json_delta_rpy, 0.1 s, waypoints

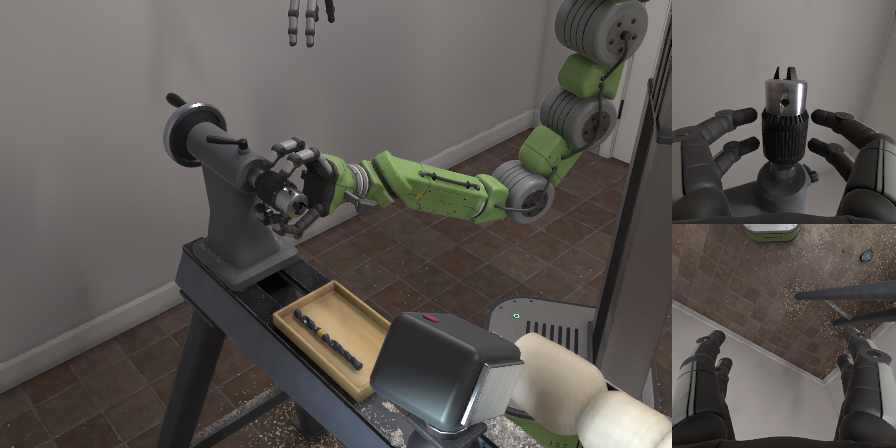R 645 77 1152, 0 0 -100, 0 100 0, 126, tips 18 -74 147, 18 74 147, -18 74 147, -18 -74 147. L 516 668 1128, 48 81 34, -20 -28 94, 55, tips 18 35 135, 18 -35 135, -18 -35 135, -18 36 135. Camera 169 1419 1649, 26 -77 -58, -96 -29 -4

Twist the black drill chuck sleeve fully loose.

{"right": {"position": {"x": 0.0, "y": 0.3, "z": 0.1}, "rotation": {"roll": 0.1, "pitch": -0.1, "yaw": 0.0}}, "left": {"position": {"x": -0.8, "y": 0.1, "z": -0.9}, "rotation": {"roll": -0.3, "pitch": 0.5, "yaw": 0.1}, "grip": 0.44, "index": {"index_x": 0.0, "index_y": -0.7, "index_z": 0.3}, "middle": {"middle_x": 0.0, "middle_y": -0.8, "middle_z": 0.4}, "ring": {"ring_x": 0.0, "ring_y": 0.2, "ring_z": 0.1}}}
